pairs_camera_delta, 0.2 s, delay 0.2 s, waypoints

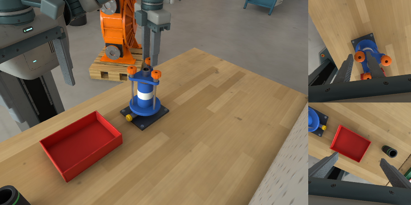R -237 -14 424, -5 75 66, -42 59 -69, 128. L -15 -151 663, -5 75 66, 56 57 -60, 40. Camera 541, 5 -75 -66

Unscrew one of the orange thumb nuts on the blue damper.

R: position x=+0 y=+0 z=+0 rotation rx=-0.1 ry=+0.0 rz=+0.0 | L: position x=+0 y=+1 z=+0 rotation rx=-3.2 ry=+46.6 rz=+41.4
